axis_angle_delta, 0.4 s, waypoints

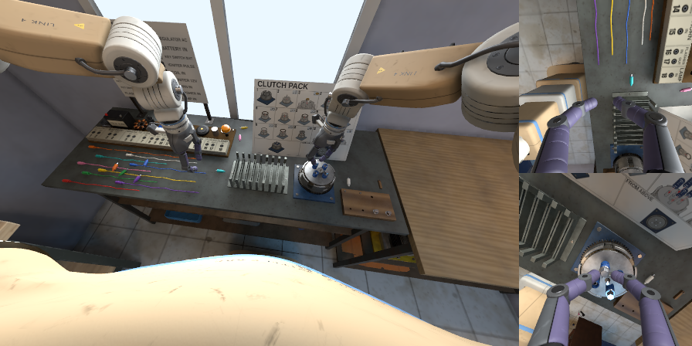R 480 -143 934, 0 0 -100, 50 -86 0, 15, tips 0 -16 146, 0 16 146. L 373 249 991, 0 0 -100, 100 0 0, 23, tips 0 20 146, 0 -20 147. Base. Head 8 57. Camera 88 11 1426, 53 8 -84, 14 -99 0

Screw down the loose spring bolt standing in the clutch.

right position: 0.0 0.1 -0.6; rotation: -0.01 -0.03 1.00 8.3; gripper: 0.7; thumb: 0.0 0.5 0.0; index: 0.0 -0.4 0.0
left position: 0.0 0.0 0.0; rotation: 1.00 -0.05 0.02 0.1; thumb: 0.0 0.0 0.0; index: 0.0 0.0 0.0
base: 0.0 0.0 0.0
